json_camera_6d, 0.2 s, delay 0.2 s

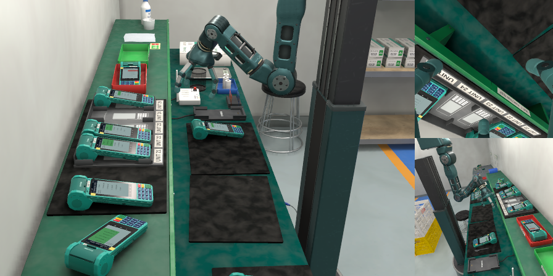R -53 -171 1756, -27 90 34, 29 41 -86, 125, tips 0 -71 152, 62 36 152, -61 35 152. Base. Camera 906, 3 -90 -44
{"arm": {"position": [-0.053, -0.171, 1.756], "rotation": [0.916, 0.138, 0.378, 0.294, 0.412, -0.862], "gripper": 0.125, "thumb": [0.000, -0.071, 0.152], "index": [0.062, 0.036, 0.152], "middle": [-0.061, 0.035, 0.152]}, "base": [0.000, 0.000, 0.000]}

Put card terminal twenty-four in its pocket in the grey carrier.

{"arm": {"position": [-0.002, -0.142, 1.855], "rotation": [0.945, 0.097, 0.311, 0.243, 0.425, -0.872], "gripper": 0.124, "thumb": [0.000, -0.071, 0.153], "index": [0.062, 0.035, 0.152], "middle": [-0.061, 0.035, 0.153]}, "base": [0.000, 0.000, 0.000]}
